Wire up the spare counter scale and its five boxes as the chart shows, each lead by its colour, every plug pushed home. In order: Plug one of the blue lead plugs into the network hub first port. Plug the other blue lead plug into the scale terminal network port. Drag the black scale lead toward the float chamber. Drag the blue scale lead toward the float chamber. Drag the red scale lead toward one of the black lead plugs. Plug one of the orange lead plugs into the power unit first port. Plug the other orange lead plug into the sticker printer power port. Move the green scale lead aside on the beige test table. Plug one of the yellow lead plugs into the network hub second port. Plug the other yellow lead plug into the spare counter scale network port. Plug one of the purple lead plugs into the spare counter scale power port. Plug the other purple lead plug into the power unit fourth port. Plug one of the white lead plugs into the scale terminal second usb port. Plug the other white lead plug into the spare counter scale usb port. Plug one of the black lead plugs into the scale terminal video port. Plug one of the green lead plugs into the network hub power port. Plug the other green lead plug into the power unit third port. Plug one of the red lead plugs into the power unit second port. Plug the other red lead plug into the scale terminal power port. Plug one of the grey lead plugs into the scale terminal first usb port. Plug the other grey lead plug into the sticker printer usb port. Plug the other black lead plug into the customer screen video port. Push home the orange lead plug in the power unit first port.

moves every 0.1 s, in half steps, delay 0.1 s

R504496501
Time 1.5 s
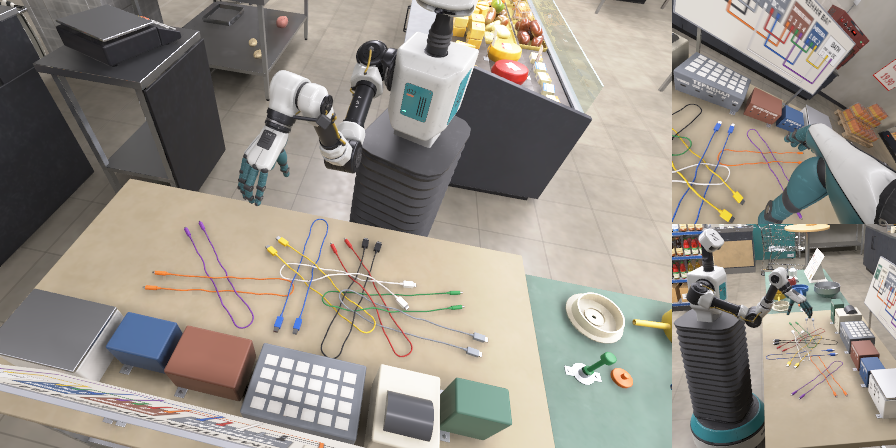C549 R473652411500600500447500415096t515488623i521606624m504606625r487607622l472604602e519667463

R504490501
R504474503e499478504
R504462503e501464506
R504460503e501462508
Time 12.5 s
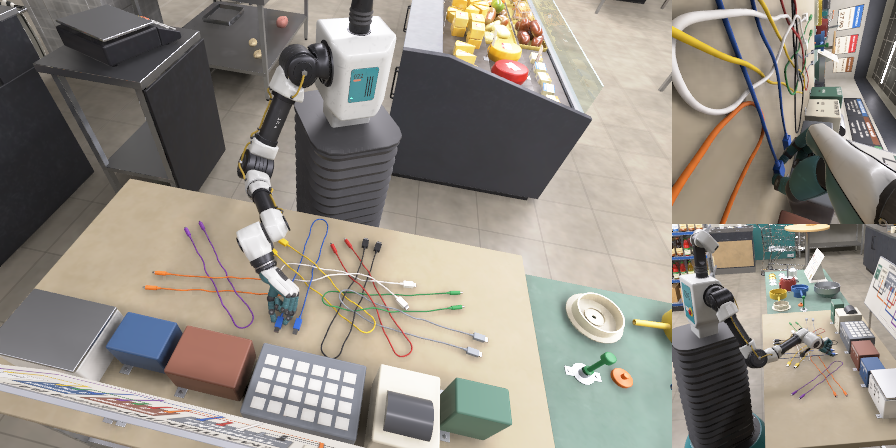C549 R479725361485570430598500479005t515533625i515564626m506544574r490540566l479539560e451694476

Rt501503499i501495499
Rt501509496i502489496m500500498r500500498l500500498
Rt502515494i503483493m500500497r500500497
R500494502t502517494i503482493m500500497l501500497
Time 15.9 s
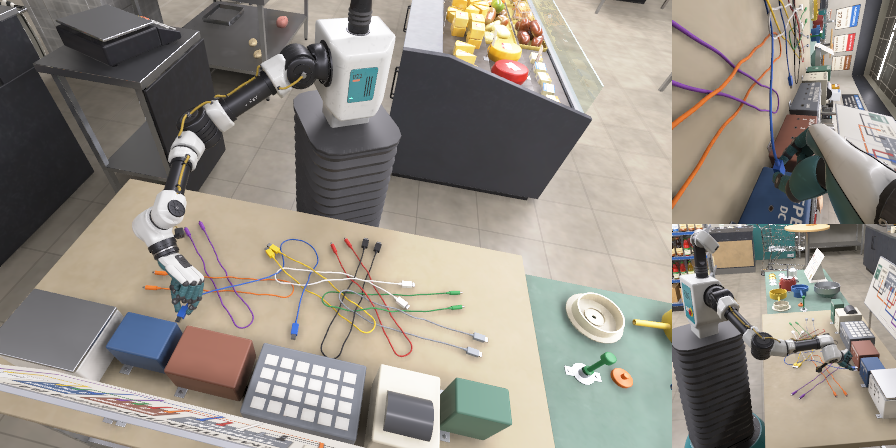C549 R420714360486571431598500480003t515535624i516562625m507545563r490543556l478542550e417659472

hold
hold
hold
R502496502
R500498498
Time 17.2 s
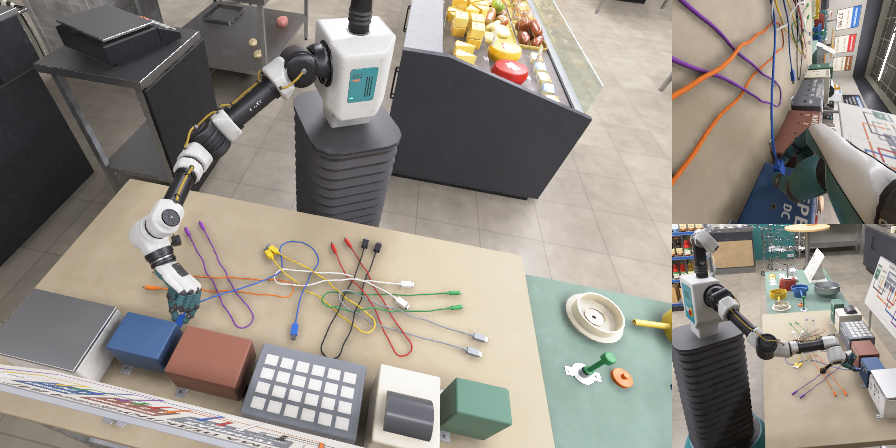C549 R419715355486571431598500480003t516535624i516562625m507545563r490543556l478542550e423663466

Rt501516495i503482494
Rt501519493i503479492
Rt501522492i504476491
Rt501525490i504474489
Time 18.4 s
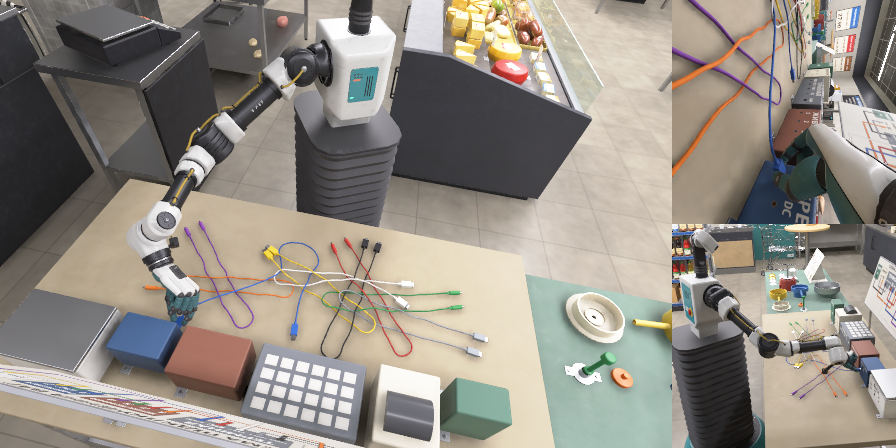C549 R418716354487571431598500481002t516537624i516561625m507545563r490543556l478542550e425664464

R489496480
R489496480
R490498482
hold
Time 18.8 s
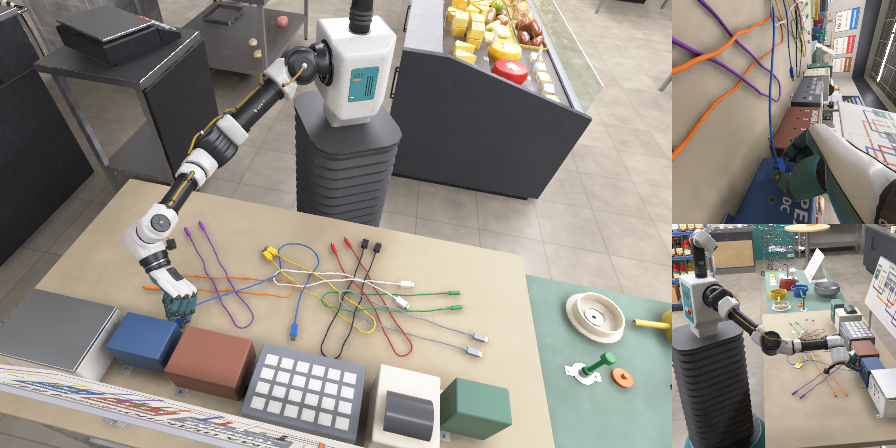C549 R417715352487571431598499481001t518538623i516563626m507545563r490543556l478542550e429663459

hold
hold
R498498500
R505496511
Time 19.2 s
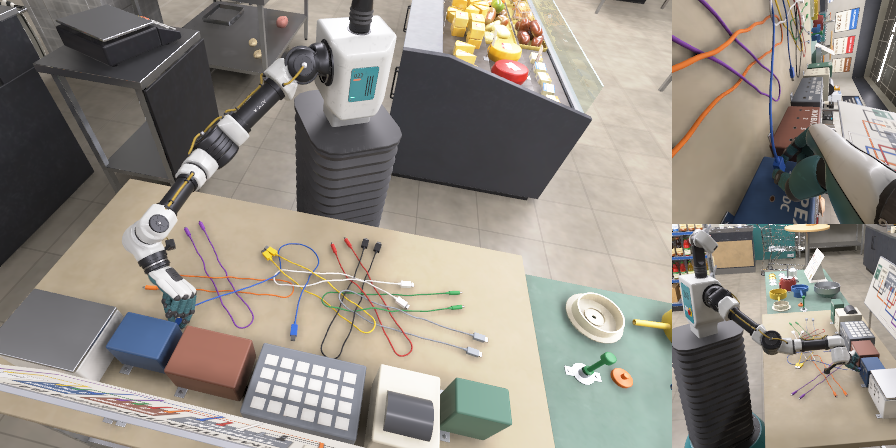C549 R417715352487571431598499481001t518539623i516564626m507545563r490543556l478542550e428663460

R505496511
hold
hold
R501496504t503526488i506470487
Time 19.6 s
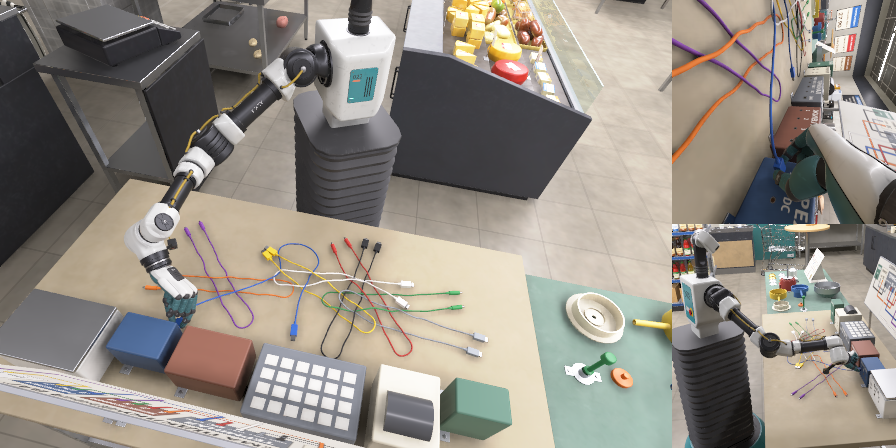C549 R418715353486571431598500480001t516538623i515563626m507545563r490543556l478542550e425663463

R501494504t501509497i502489497
R506486513500498500500t500499500i500501500
R517476523t500497500i500503500
R542468532500496500500t500496500i500505500
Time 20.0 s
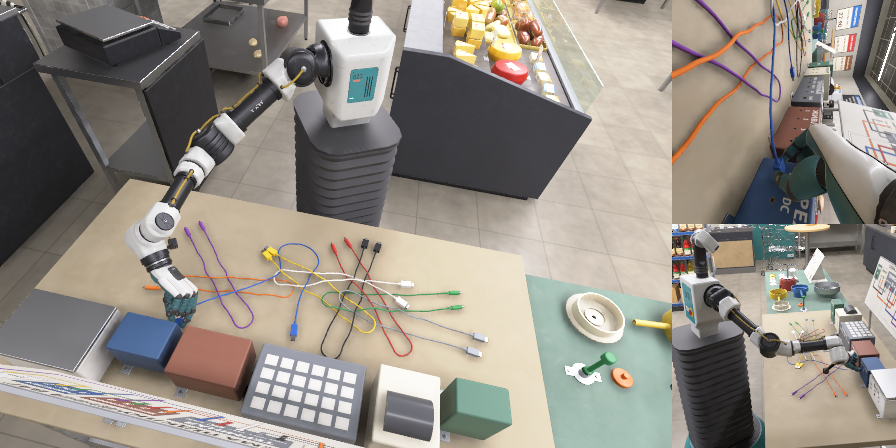C549 R418715353486571431598500481003t516537624i515564626m507545563r490543556l478542550e425663464

R570466534t500490500i500506500m500498503r500498503l501498504
R595474530500496500500i500503500m500499506r500499503l500499503
R608480521500496500500t499493501r500498506l501498506
R611486512500496500500i500499500m499500506r500499503l501499503
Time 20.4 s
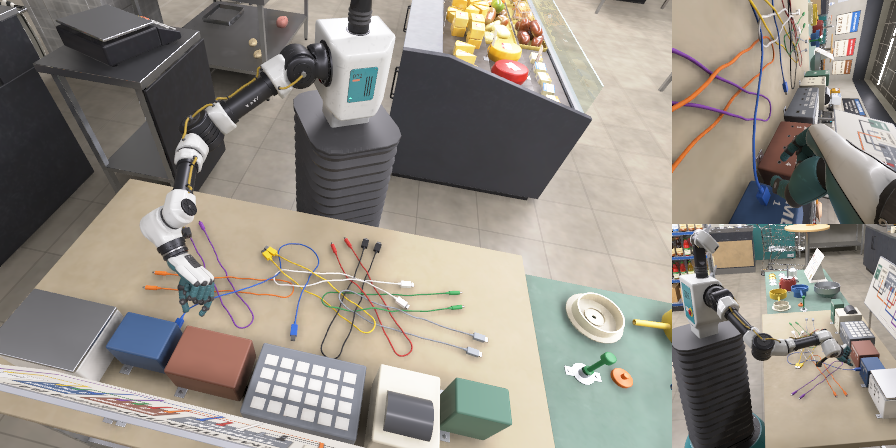C549 R430710359488571430599500483015t516527624i515570626m507544566r490542558l478540553e417659473

R614490508500496500500m499500502
R615494504m500500502r500500502l500500502
R615496504500496500500m500500502
R615500502r500500502
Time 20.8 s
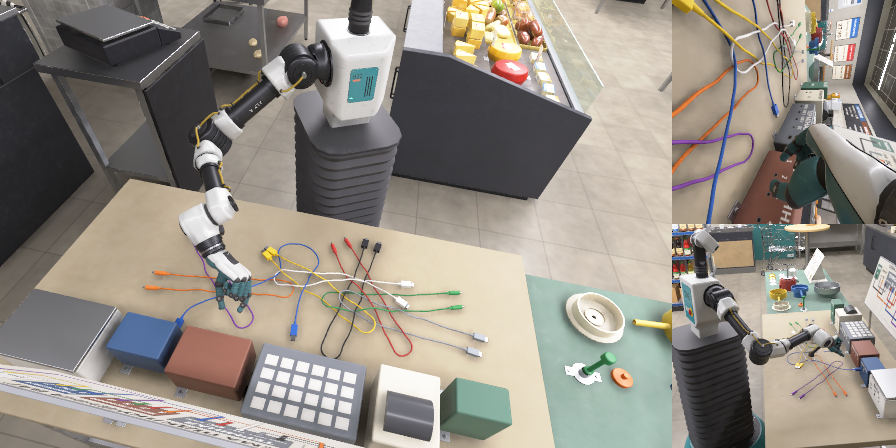C549 R454708361489571430599501485017t515524625i515569626m506544570r490541562l478539556e423670475

R613502500500496500500m500500502r500500502l501500502
R609506497498496500500m500500502r500500502
R599506498498496500500m500500502
R581510499500496500500r500499501
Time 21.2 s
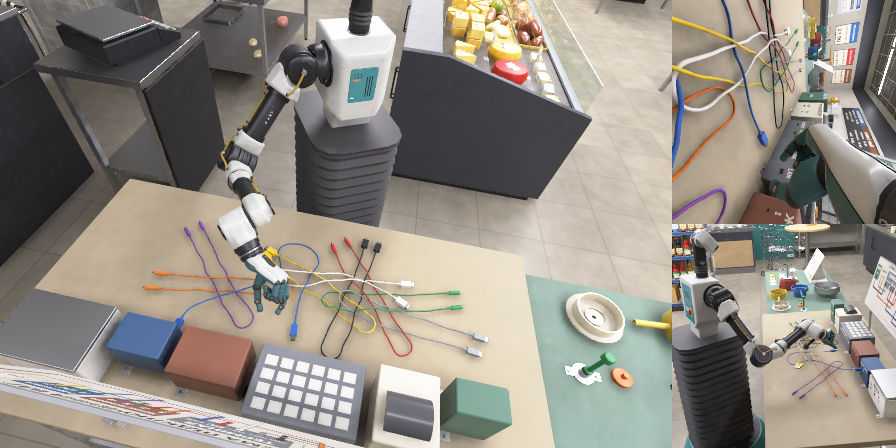C549 R479709360492571430599500488017t515525625i515569626m506543573r490541565l479539559e447689471

R561512498500496500500r500499501
R530508500
R510500501500498500500
hold
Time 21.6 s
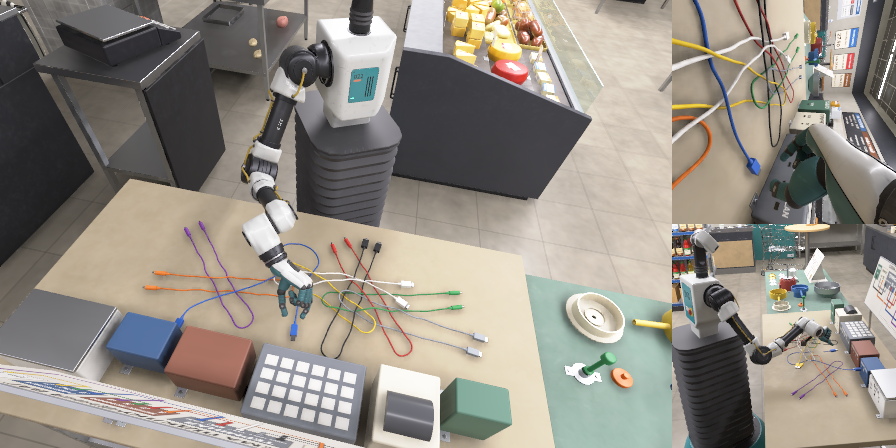C549 R490712359493571430600500490017t515525625i515569626m506543574r490540566l479539559e455692469

hold
R500514498500496500500
R499534492500490500500
R499548490500490500500
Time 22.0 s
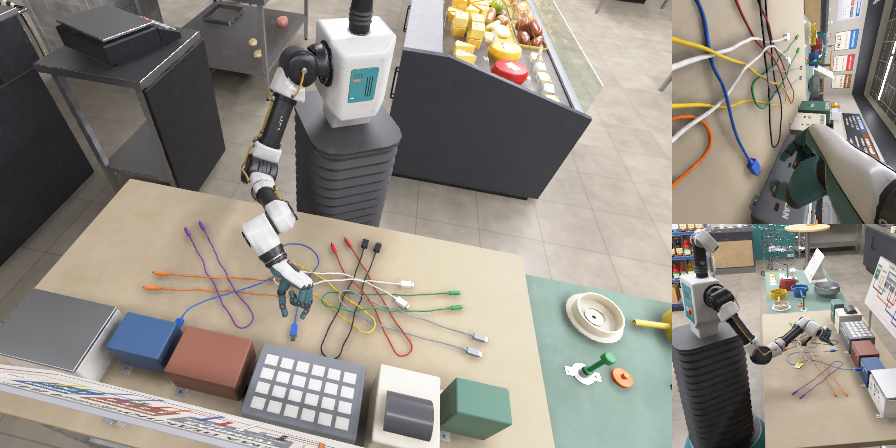C549 R490714359495571430600500493017t515525625i515569626m506543574r490540566l479539559e456692468

R499550490500494500500
R501542494
R500528498
R502512502
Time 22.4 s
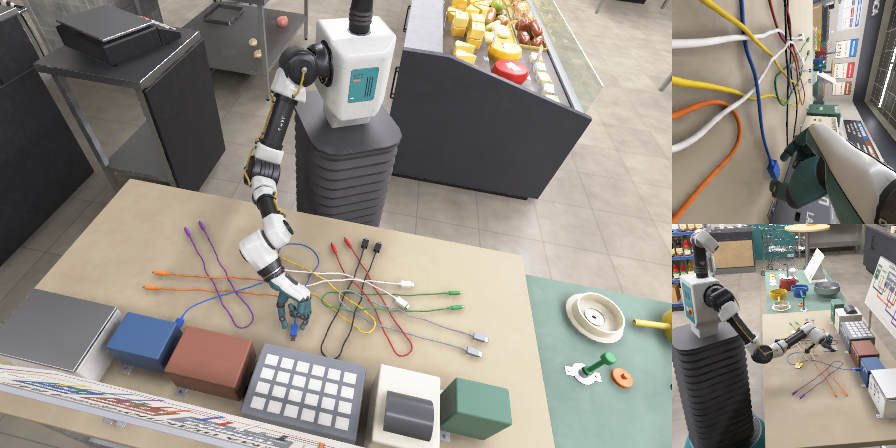C549 R489724356498571430600500497017t515525625i515569626m506543574r490540566l479539559e458692468

hold
hold
hold
R502500502t500506500i500494500
hold
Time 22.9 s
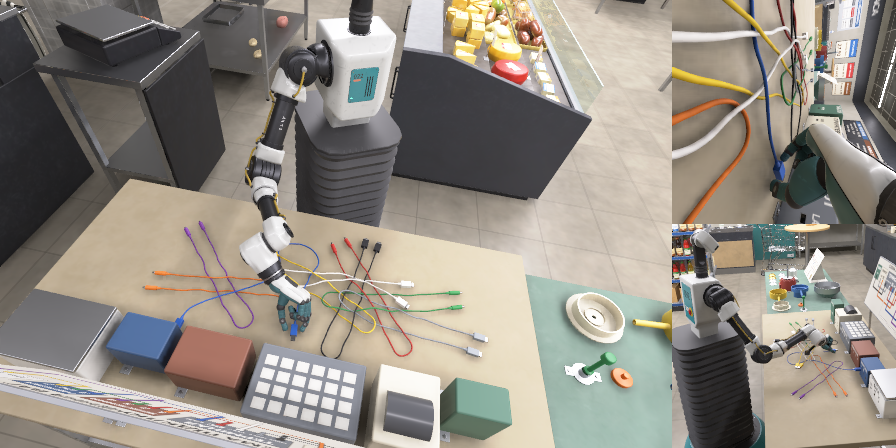C549 R489725356498571429600500497016t514525625i515569626m506543574r490540566l479539559e458692468

R502500502500500500500t501506500i501493500
R500500502t501505500i501492500
Rt500505500i501492500
Rt500505500i501491499
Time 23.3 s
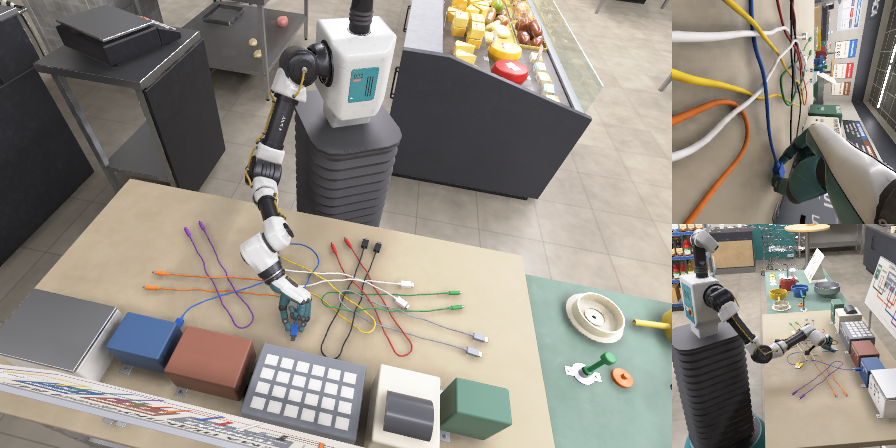C549 R490725356498570429600500497007t515532625i515563627m506543574r490540566l479539559e458692468

Rt500501500
Rt501507497i502488496m500500499r500500499
Rt502514495i503482494m500500497r500500497l500500497
Rt503519493i504479492
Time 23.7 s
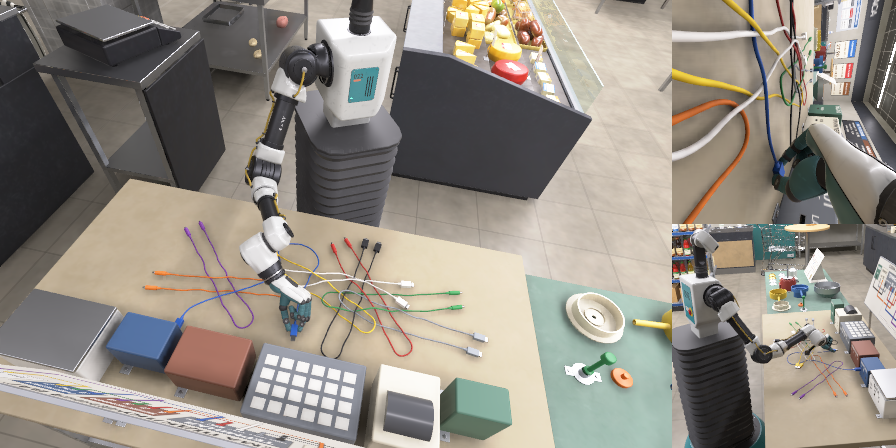C549 R490725356498570429600500497004t515533624i515560626m506543573r490540565l479539559e458692468

R499496504t502519494m500500497r500500497l501500497
R499486504t502518494m500500497r500500497l501501498
R500474502m500500497l501501498
R500458500t502515495i501483494m500500497r500500497l500500498
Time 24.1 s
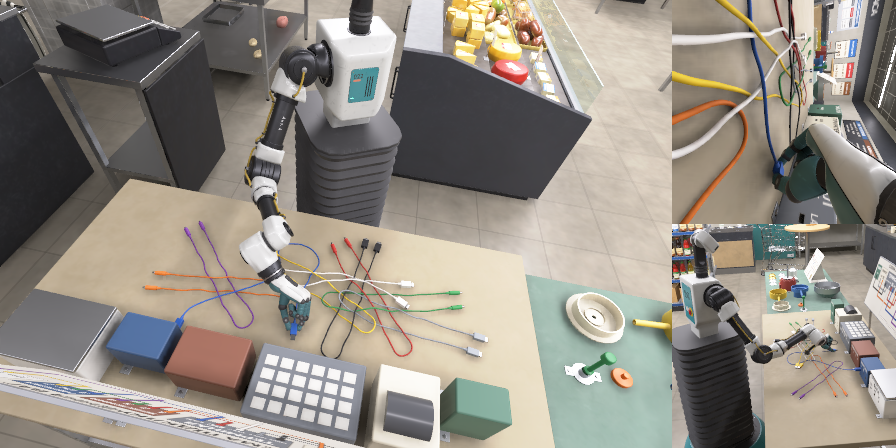C549 R489723356498571429600500497003t515533624i517560626m506544569r490540561l479540555e458692468

R502450502t502510497i500488496m500500497l500500498
R501452504t502509498i500490497m500500497r500501497l500500498
R502466502m500500497l500501498
R500482500
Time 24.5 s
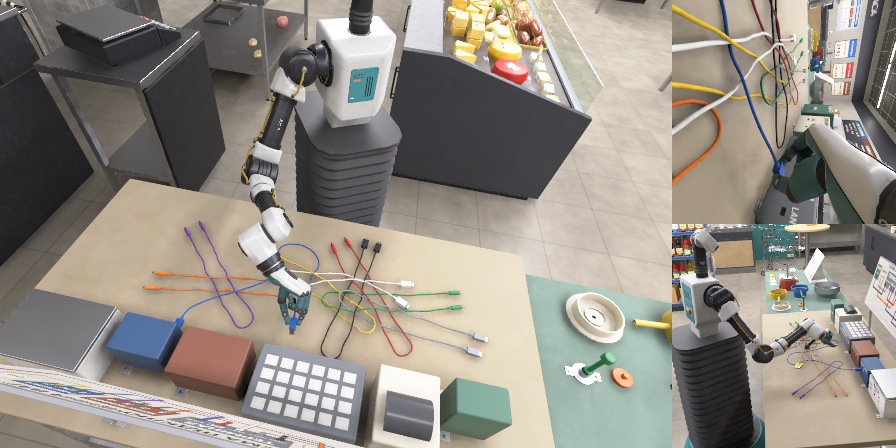C549 R489715356498571429600500497004t515533625i515560626m507544565r490541558l479540553e456691466

Rm500501498r500501499l500501499
R502496502
hold
R499488504500504500500t501513496i502486496r500501499
R493474503500512500500t502515495i503484495
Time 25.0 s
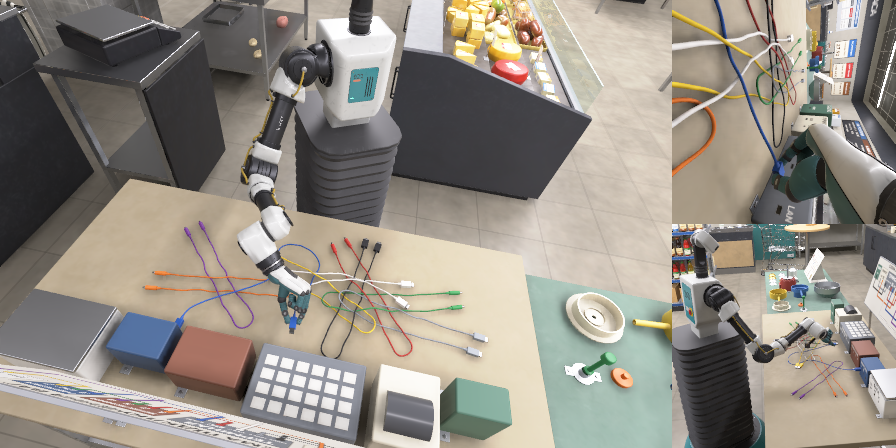C549 R489714356498571429600500497005t515533625i515560626m507545564r490542557l478541552e456691466

R485476490500518500500r499501499
R476498468500520500500m500500499l500501499
R476516456500518500500i502484494
R484518457498512500500t501516494i502483493
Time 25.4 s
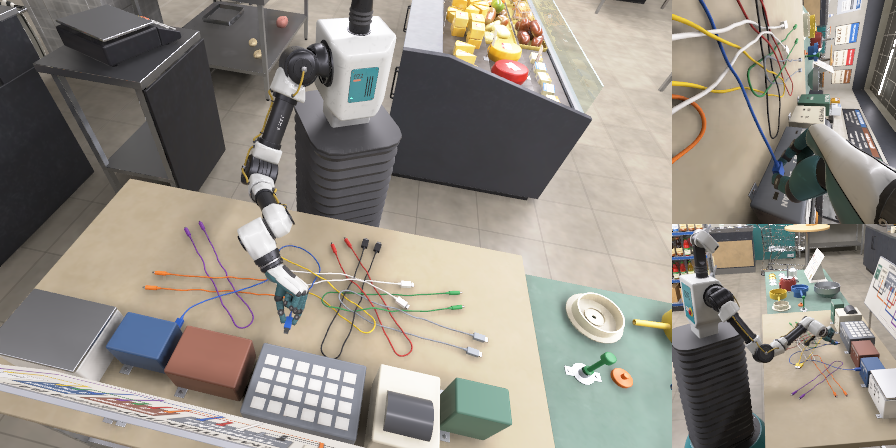C549 R486712353490571430599500486004t516533624i516560627m507545563r490542556l478542551e457690465

R494510473498506502500t502519493i503480492
R499502490t502523492i504478491
R502496500500502500500t502515495i503485495r500501499
Ri502485495
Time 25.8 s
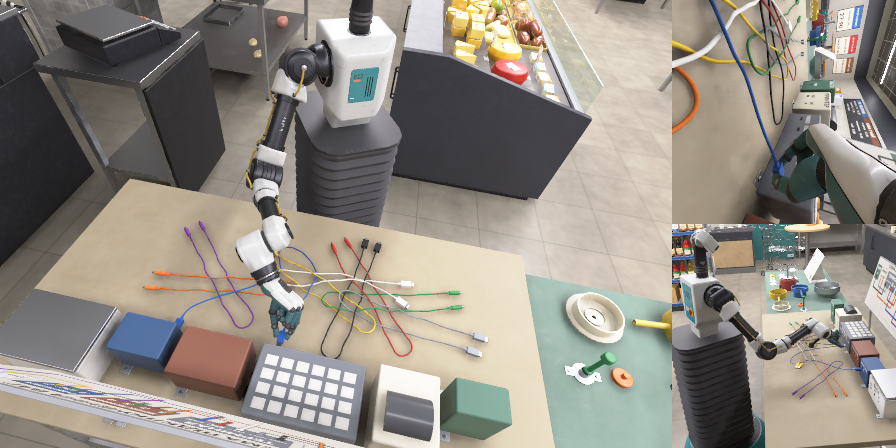C549 R483715347486571431598500480004t515533624i516559626m507545563r489543556l478542551e461689461

hold
R500496498
R499496490
R500496486
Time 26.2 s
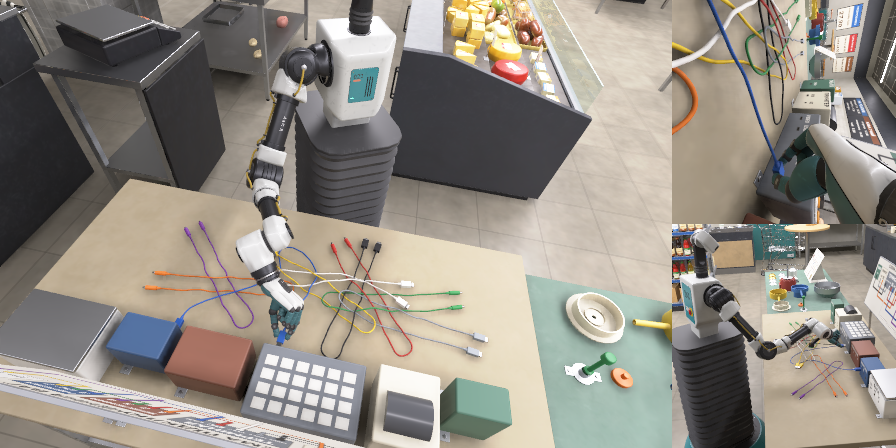C549 R483715346486571431598500480004t516533624i516560626m507545563r490543555l478542551e461689460

R500496488
R499494490
R499496492
R499496494
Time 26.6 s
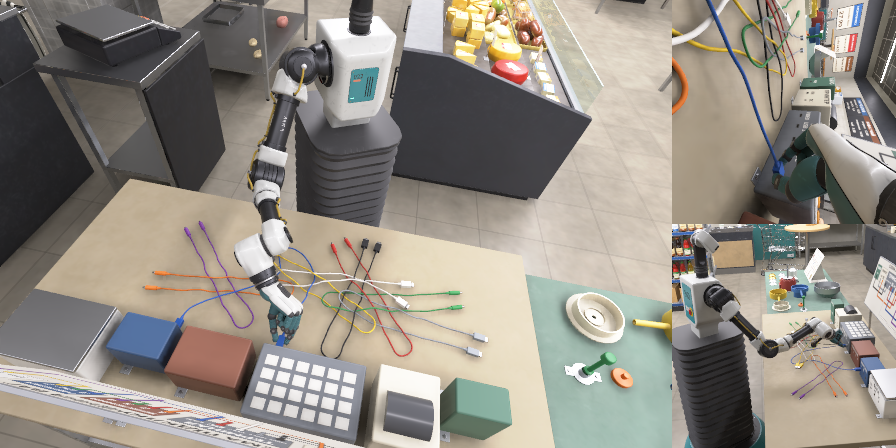C549 R483715343486571431598500480004t516533624i516560626m507545563r490543555l478542551e462688458

R497496493
hold
Rt501517494i503481493
R498496498t501520493i503478491
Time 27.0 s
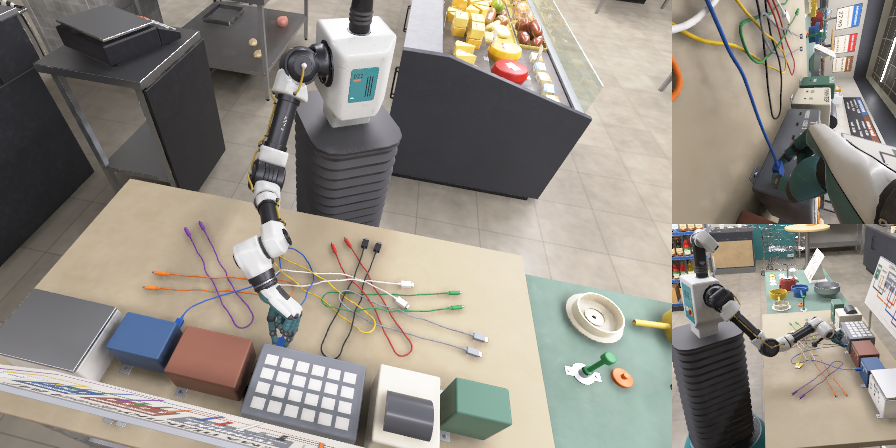C549 R483715342486571431598500480004t516533624i516560626m507545563r490543555l478542551e463687457

Rt502523491i504476489
Rt502526490i505473488
R496498497t504536482i508464480
R493498495t504538481i508463479
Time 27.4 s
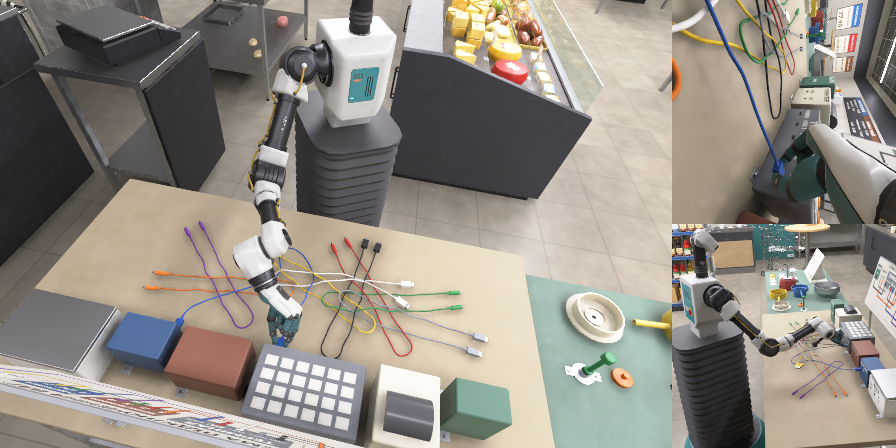C549 R483715342486571431598500480003t516534624i516559626m507545563r490543555l478542551e463687457

R491498491i508462479
R490498486
R488496484
R484496482
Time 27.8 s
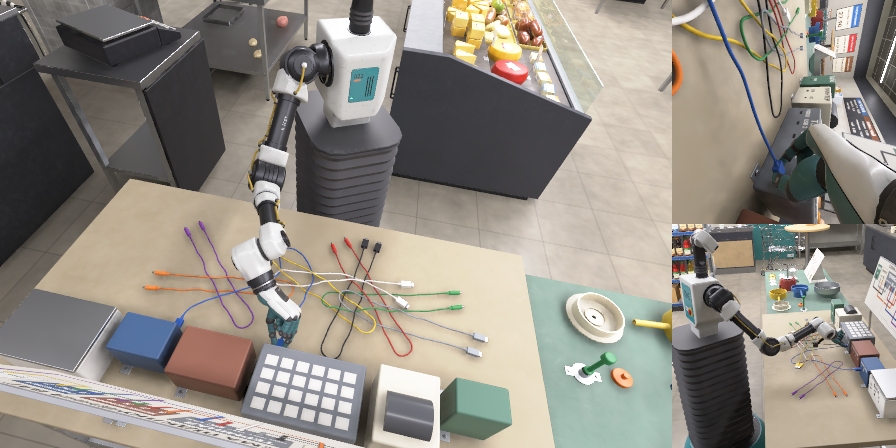C549 R482715341487571431598499480003t516535624i516560626m507545563r490543555l478542551e463686456

R485496480
R487498480t503535482i509460477
hold
R488498486
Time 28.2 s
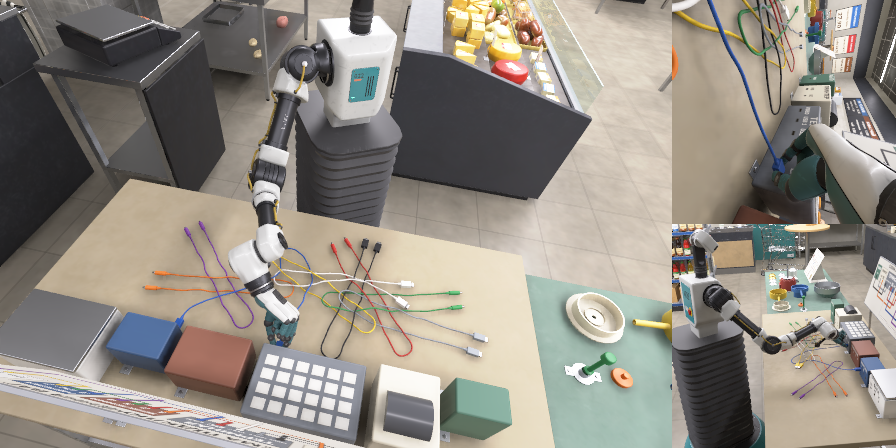C549 R481715339487571431598499481002t518536623i515561626m507545563r490543555l478542551e463684454

hold
hold
hold
R498498500
R503496510
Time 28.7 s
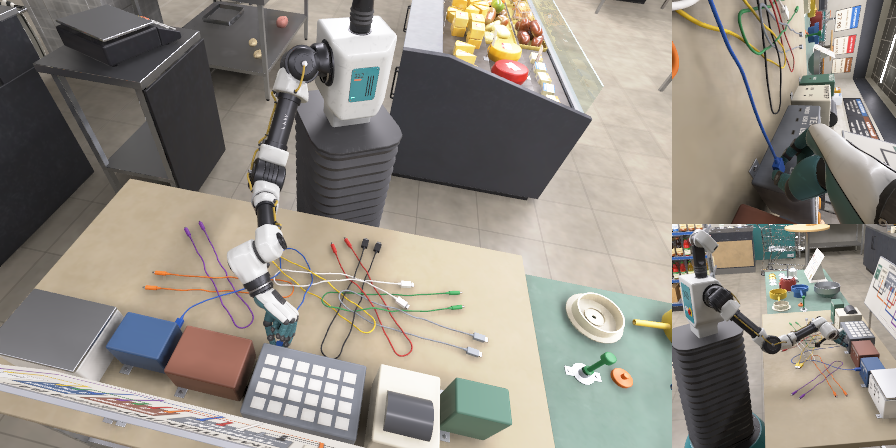C549 R481715339487571431598499481001t518537623i515562627m507545563r490543555l478542551e463684453

R503496510
hold
R501496508
hold
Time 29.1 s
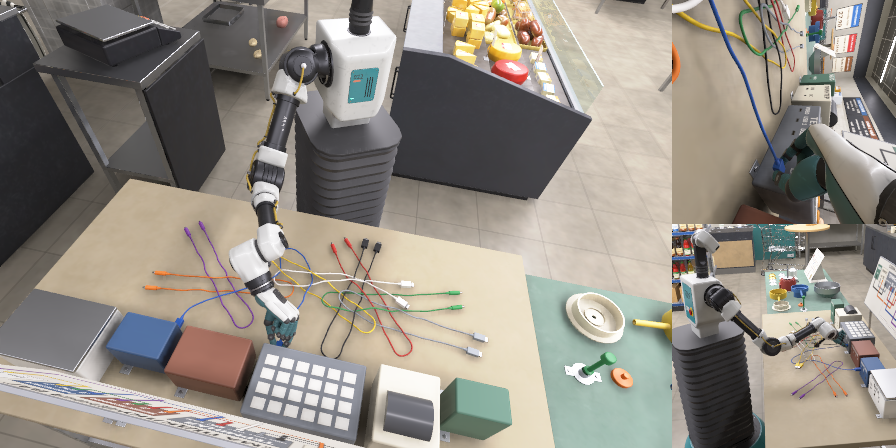C549 R481715340486571431598500480001t517537623i515562626m507545563r490543555l478542551e462686455

R501496506t503526488i507467485
R501496504t501509497i502488497
R499494504t500499500i500501500
R502484516500500500500t500497500i500503500
R506472531t500496499i499504499
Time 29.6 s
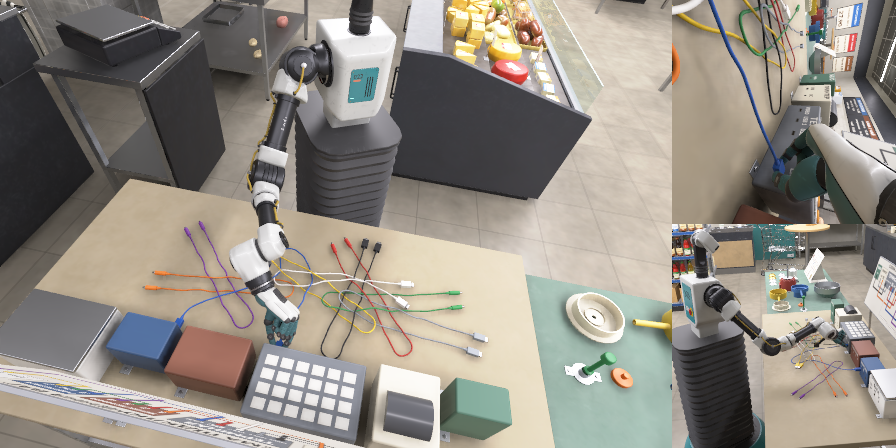C549 R481714341486571431598500480005t516535624i515565627m507545563r490543555l478542551e462686456

R511462550t500489500i500508498m500499505r500498504l501498503
R514456561t499491501i500506499m500499504l501497505
R513456562i500502499m500499508r500498507l500499503
R513462554m500500506r500500504l500499505
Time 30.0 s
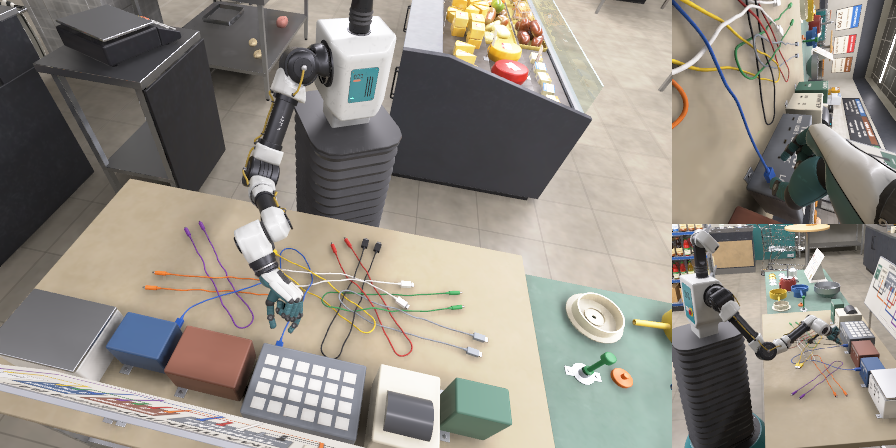C549 R483706352486571431598500480017t516525624i515571625m507543568r490541560l478540555e456689464

R507476533i500498500m500500506r500500502
Rm500500502r500500502l501499504
Rm499500502r500500502
Rr500500502
